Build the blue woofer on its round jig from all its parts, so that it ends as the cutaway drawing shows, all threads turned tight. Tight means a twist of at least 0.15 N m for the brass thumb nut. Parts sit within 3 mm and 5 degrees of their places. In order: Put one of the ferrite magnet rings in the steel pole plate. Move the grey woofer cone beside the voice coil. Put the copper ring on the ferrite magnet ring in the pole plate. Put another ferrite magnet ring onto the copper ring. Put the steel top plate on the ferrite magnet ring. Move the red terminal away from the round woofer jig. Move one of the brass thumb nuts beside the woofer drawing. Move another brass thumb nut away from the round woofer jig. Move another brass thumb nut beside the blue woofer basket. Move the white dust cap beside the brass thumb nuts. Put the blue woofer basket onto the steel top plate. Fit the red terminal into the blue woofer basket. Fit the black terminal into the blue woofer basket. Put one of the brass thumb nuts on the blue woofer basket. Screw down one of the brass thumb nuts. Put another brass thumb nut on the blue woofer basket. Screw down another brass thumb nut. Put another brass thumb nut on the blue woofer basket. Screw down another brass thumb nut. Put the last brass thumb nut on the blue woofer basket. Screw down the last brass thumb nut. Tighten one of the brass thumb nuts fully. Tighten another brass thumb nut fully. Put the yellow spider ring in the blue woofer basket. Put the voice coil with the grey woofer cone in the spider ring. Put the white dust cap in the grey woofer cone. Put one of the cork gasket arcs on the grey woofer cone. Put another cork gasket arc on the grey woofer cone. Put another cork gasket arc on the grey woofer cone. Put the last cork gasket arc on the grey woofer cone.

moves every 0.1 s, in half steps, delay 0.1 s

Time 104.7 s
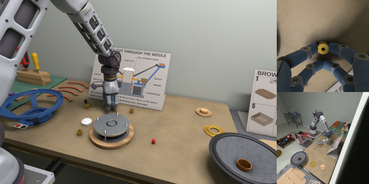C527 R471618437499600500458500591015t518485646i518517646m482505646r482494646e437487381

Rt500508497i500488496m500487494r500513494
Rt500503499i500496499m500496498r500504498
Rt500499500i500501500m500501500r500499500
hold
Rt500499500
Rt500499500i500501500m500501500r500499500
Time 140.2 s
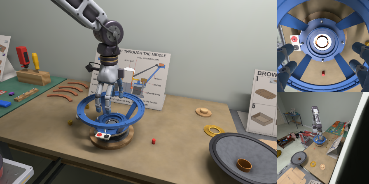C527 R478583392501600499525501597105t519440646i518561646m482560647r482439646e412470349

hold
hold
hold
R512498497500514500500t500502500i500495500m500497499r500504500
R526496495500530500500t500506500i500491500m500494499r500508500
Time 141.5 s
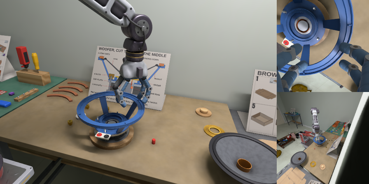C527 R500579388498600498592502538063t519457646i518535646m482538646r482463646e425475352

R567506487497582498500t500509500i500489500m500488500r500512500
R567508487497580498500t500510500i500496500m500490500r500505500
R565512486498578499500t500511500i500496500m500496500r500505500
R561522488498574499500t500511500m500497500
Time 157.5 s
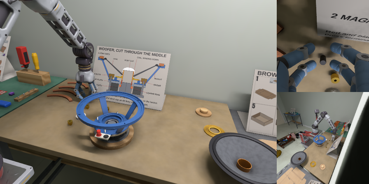C527 R436616458499600496600500491026t519479647i518521646m482521646r482479646e410490395

hold
hold
R500500500t500504500i500497500m500497500r500503500
Rt500505500i500495500m500495500r500505500
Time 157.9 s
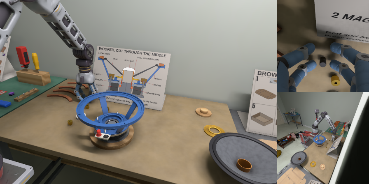C527 R436617457499600496600500491026t519479647i518521646m482521646r482479646e410491396

Rt500505500
Rt500505500i500495500m500495500r500505500
Rt500505500i500495500m500495500r500505500
Rt500505500i500495500m500495500r500505500
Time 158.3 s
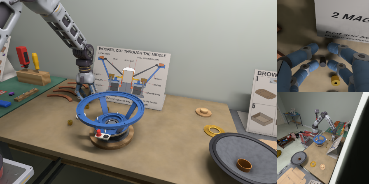C527 R436617457499600496600500491014t519486647i518515647m482515647r482485647e410491396

Rt500505500i500495500m500495500r500505500
Rt500505500i500495500m500500499r500500499
Rt500505500i500495500m500500499r500500499
Rt500505500i500495500
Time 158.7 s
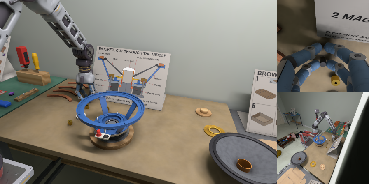C527 R436617457499600496600500491001t519492647i518510647m482514647r482486647e410490396

Rt500501500i500499500m500499500r500501500
Rt500503498i500495497m500493498r500507498
Rt500505497i500492496m500491497r500509497
Rt500506497i500491496m500490497r500510497
Ri500492497m500491497r500509497
hold
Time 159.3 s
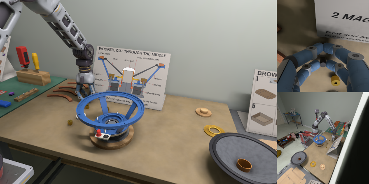C527 R436617457499600496600500491000t519495646i518507646m482513647r482487647e410491396

hold
R500494500
R500484500
R500474500
R500472500
R500476500
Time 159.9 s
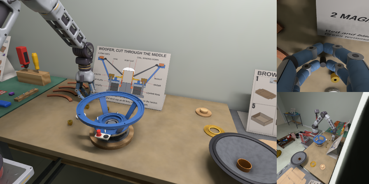C527 R436614457499600496600500491000t519495646i518507646m482513647r482487647e410489395

hold
hold
hold
R500500500
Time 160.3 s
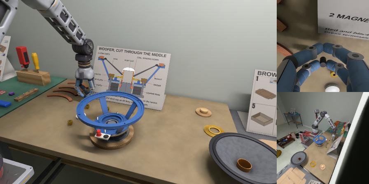C527 R436611457499600496600500491000t519495646i518507646m482513647r482487647e409488393

R501498498
R503486492
R509472482
R521452458
R532438437
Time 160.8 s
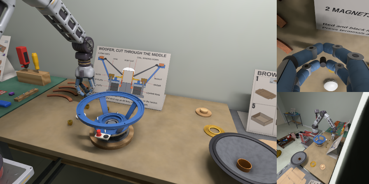C527 R437607455499600496600500491000t519495646i518507646m482513647r482487647e409486391

R541428421
R544426418
R545424416
R542426417
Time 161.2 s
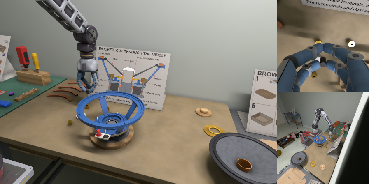C527 R446593439499600497600500491000t519495646i518507646m482513647r482487647e408477376

R541432418
R540442420498500499500
R545466414
R550492403
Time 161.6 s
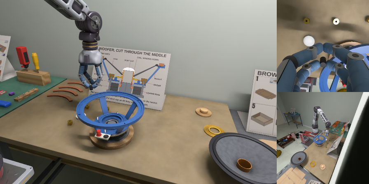C527 R455579422500600497600500491000t519495646i518507646m482513647r482487647e405471360

R555510396
R555518394
R553524395
R553526395
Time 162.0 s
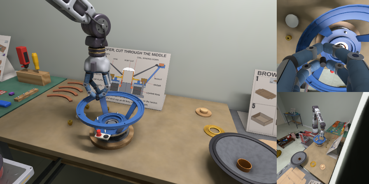C527 R466582400499600496600500491000t519495646i518507646m482513647r482487647e406469351

R550528403
R545532414
R530550440497500498500
R514564465
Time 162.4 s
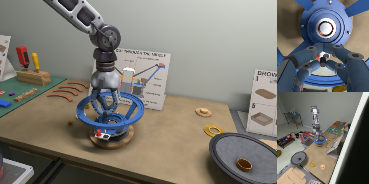C527 R476588381499600496600500491000t519495646i518507646m482513647r482487647e410469346

R503558480
R500538480
R498520486
hold
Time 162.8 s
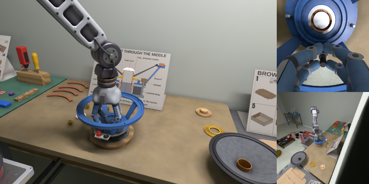C527 R477598376500600495600500491000t519495646i518507646m482513647r482487647e416471348

hold
hold
R500502497500500503500
R501502496499500504500
R501502496
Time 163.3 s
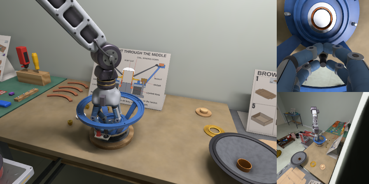C527 R477599375499600495600501491000t519495646i518507646m482513647r482487647e417471348

hold
R500504500
R500506500
R500506500
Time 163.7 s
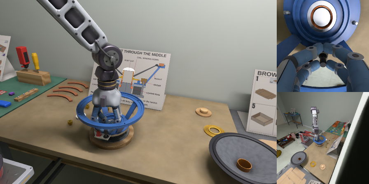C527 R477600375498600495600501491000t519495646i518507646m482513647r482487647e417471348

R500506500
hold
hold
hold
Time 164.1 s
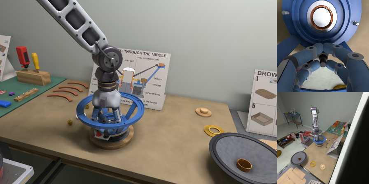C527 R477600375499600495600501491000t519495646i518507646m482513647r482487647e418471348

hold
Rt500502499i500496498m500494498r500506498
Rt500494500i500504500m500500499r500500499
Rt500489500i500510500m500504500r500496500
Rt500489500m500505500r500496500
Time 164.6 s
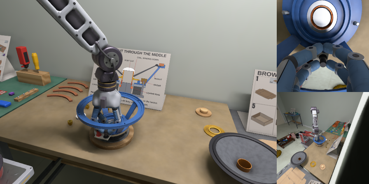C527 R477600375499600494600501491000t519493646i518507646m482513647r482486647e418471348

Rm500505500r500496500
Ri500504500m500504500r500497500
Rm500504500
Rm500504501
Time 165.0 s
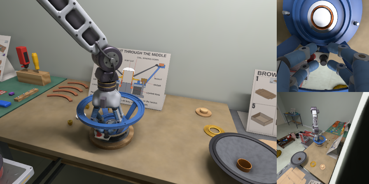C527 R477600375499600494600501491019t519482646i518517646m482516646r482484646e418471348

R500498500m500505501r500497501
R500496500
R500492500m500505501
R500490500r500498501
R502492501r500500501
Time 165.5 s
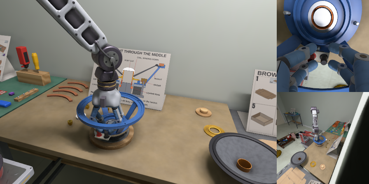C527 R477600375498600495600501491020t519482646i518518646m482518646r482482647e417471348

R502496501m500502501r500501500
hold
Rm500501500
Rt500501500m500499500r500503499
Rt500504501i500496501m500494500r500506500
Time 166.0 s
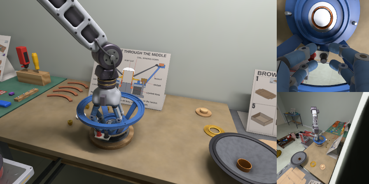C527 R477598375498600495600501491020t519482646i518518646m482520647r482482647e417471348

R501500498
R500504497t500505500i500495500m500494499r500505500
R500506497t500506500i500494500m500494500r500506500
R500508500t500506500i500494500m500494500r500506500
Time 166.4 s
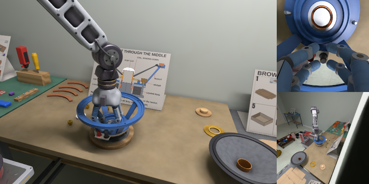C527 R477599375498600495600501491010t519487647i518514647m482514647r482488647e417471348

R500508500t500506500i500495500m500495500r500506500
R500510500t500505500i500494500m500494500r500505500
R500508500t500503499i500496499m500496499r500504499
R500508500t500506497i500491496m500490496r500510496
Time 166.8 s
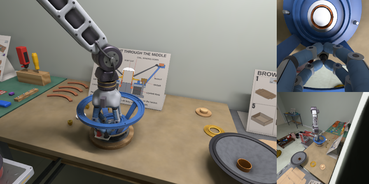C527 R477600375498600494600501491000t519494647i518508647m482510648r482492647e418471348

Rt500510495i500486493m500484493r500516493
R500502500t500510495i500486493m500483492r500517492
R500496500m500484493
R500488500
R500482500
R500488500t500508497i500488495m500488495r500512495
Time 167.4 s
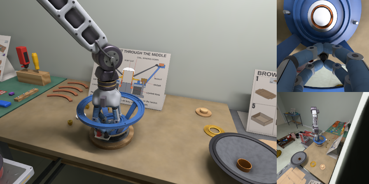C527 R477599375498600495600501491000t519495646i518506646m482507647r482495646e417471348

Rt500509496i500486494m500486494r500513494
hold
Rm500486493
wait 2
R500498503
R502490511
R503478522
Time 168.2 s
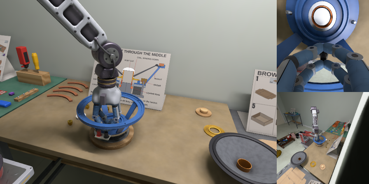C527 R477597375498600495600501491000t519495647i518506647m482506647r482495646e416471347

R502454521
R500430513
R500430503
R502448501
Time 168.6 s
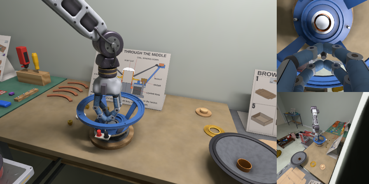C527 R477588378499600495600501491000t519495647i518506647m482506647r482495646e412469346

R500474500
R500490500
R500500500
hold
